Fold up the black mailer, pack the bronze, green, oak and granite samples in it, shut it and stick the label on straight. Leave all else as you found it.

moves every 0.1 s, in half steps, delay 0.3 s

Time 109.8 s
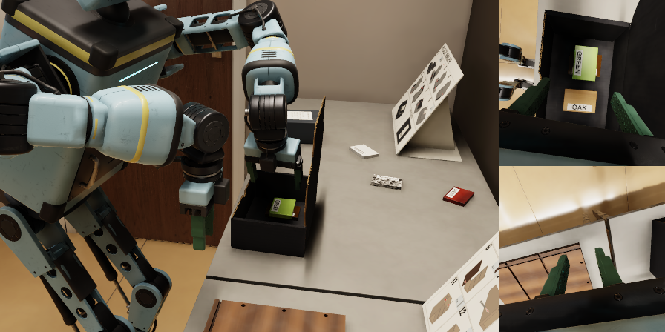C526 R478634449500600500520500598040e416560407 L512637519512592538594502465093e505561567

L522472621499540509500
L529478617496542508500
L537482614494544508497e484494645
L548488610495546510500e472502642
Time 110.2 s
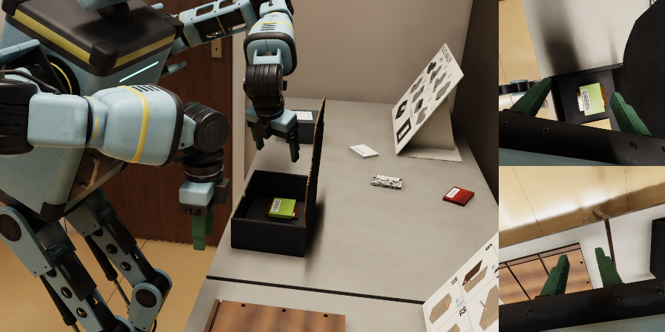C526 R478634449500600500520500598040e416560407 L515630544518593532579505439090e510551595

L561496604495550510500
L576510588494552508500
L591524575494556508500
L603536549496556508500
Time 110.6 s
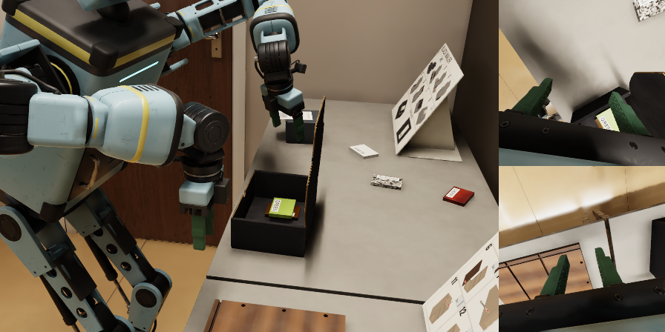C526 R478634449500600500520500598040e416560407 L526626572522596519549506413087e505551634

L610544526496552506500e505534509
L613548504495548504500e520528478
L614548489497544503500e531530456
L614546476496540501500e538538437
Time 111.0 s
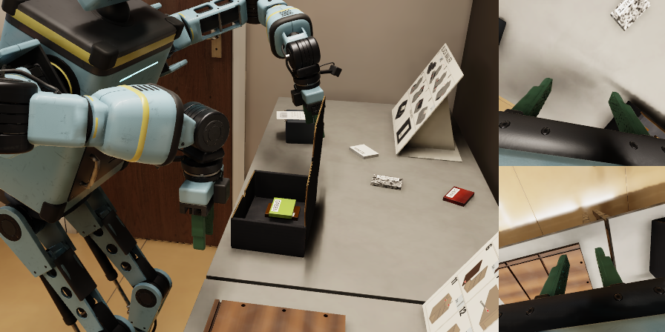C526 R478634449500600500520500598040e416560407 L545632583521597508515504401087e501559646

L614542468496538501500e539542423
L602532463497532499500
L585526465497524497500
L573524467497520497500e524554426
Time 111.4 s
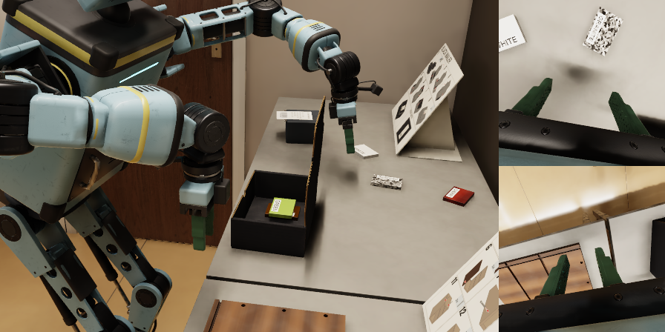C526 R478634449500600500520500598040e416560407 L570642581519598498483501401087e507566638

L545512478499512498500e513540451
L513506489
hold
hold
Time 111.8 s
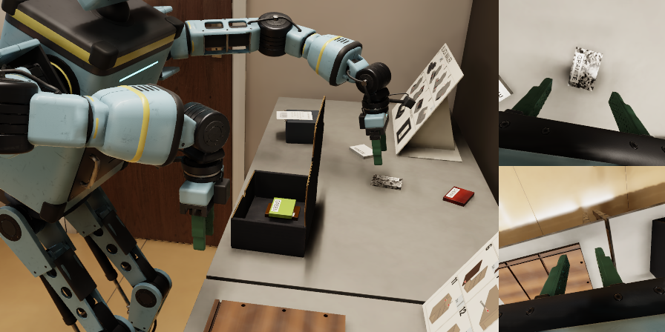C526 R478634449500600500520500598040e416559407 L588648575519598493466500406087e514576621

hold
hold
L506530494
L514556491
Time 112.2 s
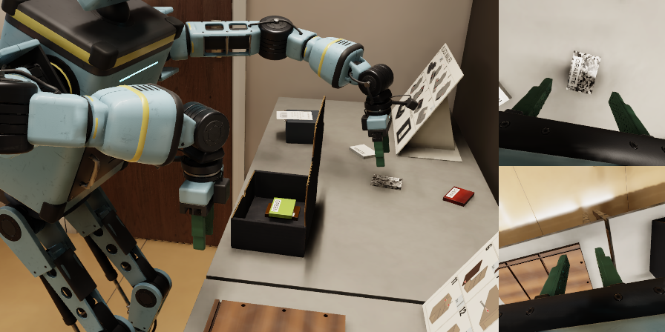C526 R478634449500600500520500598040e416559407 L588648574519598493465500406087e514578619

L514564491
L515552493
L509544495
L507536496
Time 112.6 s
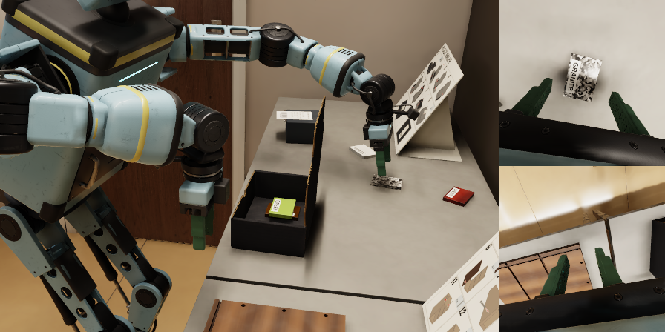C526 R478634449500600500520500598040e416560407 L590656573519598493466500406087e515582615

L504522499
hold
hold
L501500502500500500460
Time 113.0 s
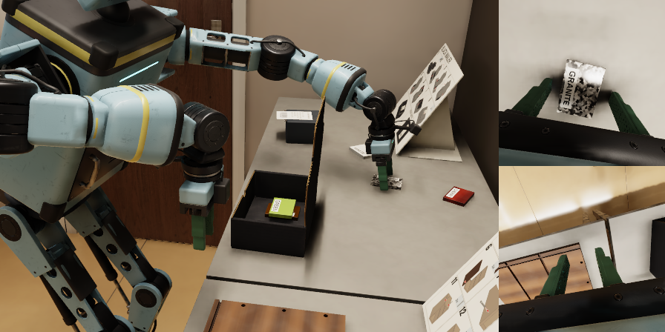C526 R478634449500600500520500598040e416559407 L592665572519598493466500406087e515590609

L500500500500502500460
L500500500500500500460
L500500500500500500460
L500500500500500500460
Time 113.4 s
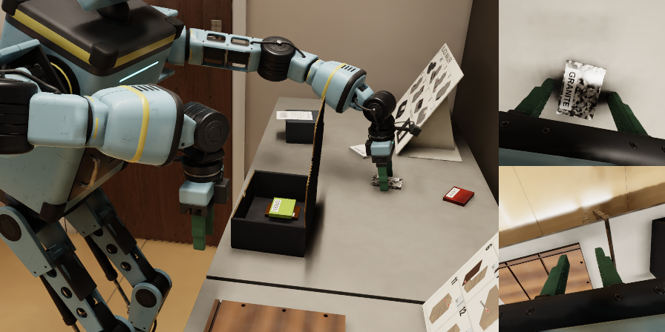C526 R478634449500600500520500598040e416559407 L592665572519598493465500406075e515590608

L500500500500500500490
L500500500500500500490
L500500500500500500490
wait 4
L493450504
L481406513
L458412527
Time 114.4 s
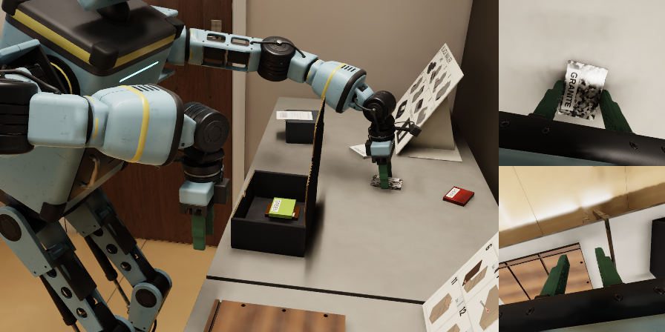C526 R478634449500600500520500598040e416560407 L592665572519598493465500406054e515590609

L436450535503500501500
L424464537e474452591
L409464531
L395460525501498502500
